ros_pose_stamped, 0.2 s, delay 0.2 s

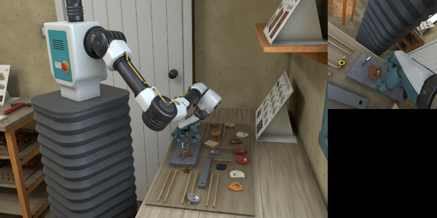R 252 -344 882, 0 -1 -100, -51 86 0, 34, tips 15 13 110, 15 80 111, 6 44 73, -10 41 63, -21 39 58. Base. Camera -734 -1177 1486, 68 66 -32, 69 -72 -4
pose: {position: {x: 0.2524, y: -0.3437, z: 0.8825}, orientation: {x: 0.263, y: -0.965, z: 0.003, w: 0.002}}
gripper: {position: 0.0335}
thumb: {thumb_x: 0.0152, thumb_y: 0.0134, thumb_z: 0.1101}
index: {index_x: 0.0152, index_y: 0.0802, index_z: 0.1109}
middle: {middle_x: 0.0060, middle_y: 0.0436, middle_z: 0.0734}
ring: {ring_x: -0.0100, ring_y: 0.0412, ring_z: 0.0633}
little: {little_x: -0.0215, little_y: 0.0390, little_z: 0.0582}
base: {forward: 0.0000, left: 0.0000, turn_left: 0.000}

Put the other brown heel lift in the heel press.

pose: {position: {x: 0.2525, y: -0.3431, z: 0.8984}, orientation: {x: 0.263, y: -0.965, z: 0.001, w: 0.002}}
thumb: {thumb_x: 0.0159, thumb_y: 0.0140, thumb_z: 0.1096}
index: {index_x: 0.0151, index_y: 0.0802, index_z: 0.1109}
middle: {middle_x: 0.0060, middle_y: 0.0436, middle_z: 0.0743}
ring: {ring_x: -0.0100, ring_y: 0.0402, ring_z: 0.0657}
little: {little_x: -0.0212, little_y: 0.0390, little_z: 0.0586}
base: {forward: 0.0000, left: -0.0001, turn_left: 0.000}
